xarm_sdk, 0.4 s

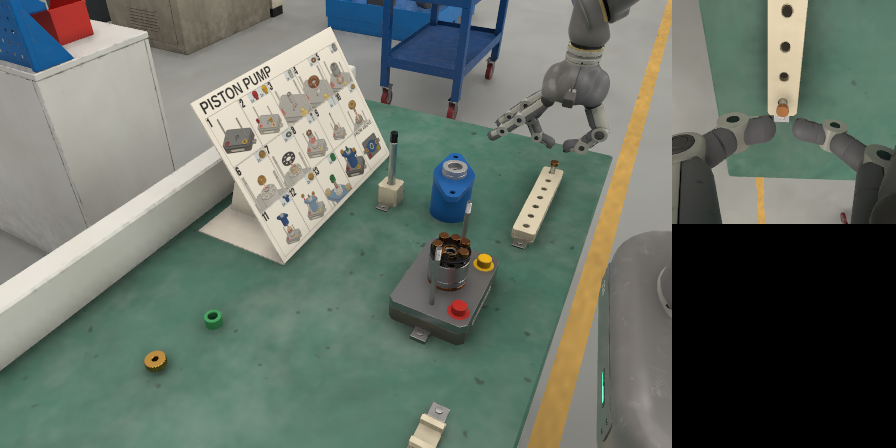R 212 -601 84, 0 0 -100, 99 -15 0, 14, tips 0 -20 158, 30 123 159, 0 18 160, -30 124 157. Base. Camera 270 418 609, 30 -73 -61, -93 -37 -1
arm.set_servo_cartesian([211.6, -601.0, 83.5, -180.0, -0.3, 81.5])
arm.set_gripper_position(79)
arm.move_thumb(0.0, -19.6, 158.2)
arm.move_index(30.3, 122.8, 158.8)
arm.move_middle(0.0, 17.8, 160.3)
arm.move_ring(-30.3, 124.5, 156.8)
base.move(0.0, 0.0, 0.0)

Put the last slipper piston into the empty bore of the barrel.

arm.set_servo_cartesian([212.1, -602.3, 82.7, -180.1, 0.3, 81.6])
arm.move_thumb(0.0, -19.4, 158.3)
arm.move_index(30.3, 125.3, 156.4)
arm.move_middle(0.0, 18.0, 160.2)
arm.move_ring(-30.3, 123.9, 157.4)
